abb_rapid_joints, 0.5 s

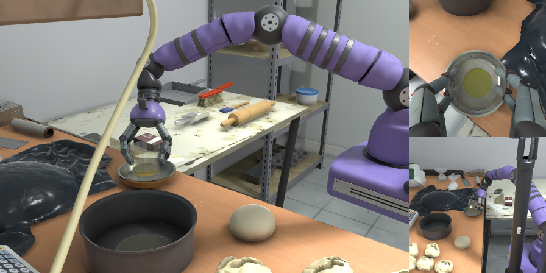R joints -25 62 16 56 21 70 -18, 513 456 50, -38 41 -83, 73 69 0, 62, tips 19 -40 146, 18 38 146, -18 38 146, -18 -39 146. Torso joints 531. Camera -262 1045 468, 65 -68 -35, -72 -70 1
MoveAbsJ [-25.4,62.1,16.4,56.1,20.6,69.9,-17.7], vmax, fine, tool0;
g_MoveTo 62.4;
Set_thumb [18.6,-40.1,146.4];
Set_index [18.4,38.3,146.3];
Set_middle [-18.4,37.9,146.4];
Set_ring [-18.4,-38.7,146.4];
Set_torso [531.0];

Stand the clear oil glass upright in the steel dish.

MoveAbsJ [-25.4,62.3,16.4,56.5,20.5,69.4,-18.0], vmax, fine, tool0;
g_MoveTo 47.7;
Set_thumb [18.4,-23.4,143.8];
Set_index [19.4,11.3,139.3];
Set_middle [-17.4,10.9,139.4];
Set_ring [-17.4,-12.7,141.4];
